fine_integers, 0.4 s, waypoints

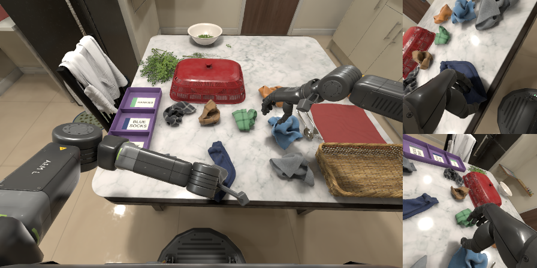R 502 -254 179, 0 1 -100, 77 64 1, 44, tips 15 18 124, 21 76 125, 4 77 125, -12 77 122, -27 79 109. L 292 -50 26, -18 10 -98, -86 47 20, 38, tips 15 -20 124, 21 -73 125, 4 -73 125, -12 -74 122, -28 -76 109. Base. Head 0 52. Camera 78 -2 643, 60 0 -80, 0 -100 0
50221,-25386,17899,-13319,-28447,-94,4366,1490,1776,12422,2091,7632,12531,386,7652,12530,-1238,7680,12166,-2747,7880,10932,29188,-4983,2613,15387,-26035,-2651,3814,1472,-2027,12400,2108,-7346,12519,391,-7336,12522,-1242,-7407,12162,-2776,-7581,10937,0,0,0,8,9063

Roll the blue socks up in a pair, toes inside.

50232,-25407,17886,-13322,-28456,-83,4363,1501,1753,12423,2085,7559,12529,389,7660,12526,-1232,7615,12168,-2735,7815,10928,29692,-5135,2978,14669,-24766,-5462,3177,1534,-2514,12351,2108,-7147,12518,391,-7187,12522,-1242,-6957,12162,-2781,-7063,10937,-17,20,1,-15,9043
